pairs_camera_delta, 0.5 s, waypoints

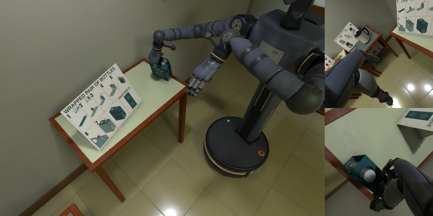R -23 -319 1336, 15 2 99, -46 89 6, 28, tips 16 15 107, 17 73 105, 7 43 74, -10 40 66, -21 39 59. L 159 -94 837, 4 63 78, 86 -42 29, 96, tips 15 12 123, 21 -106 124, 4 -106 125, -13 -107 122, -28 -104 102. Base. Camera 981, -5 -63 -78

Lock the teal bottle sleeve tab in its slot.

R: position x=+3 y=+3 z=+8 rotation rx=+0.6 ry=+0.5 rz=-0.7 grip=+1 thumb thumb_x=+0 thumb_y=+0 thumb_z=-3 index index_x=-2 index_y=+9 index_z=+5 ring ring_x=+0 ring_y=+0 ring_z=+0 little little_x=+0 little_y=+0 little_z=-1 | L: position x=-1 y=-1 z=+1 rotation rx=+0.0 ry=+0.1 rz=+0.0
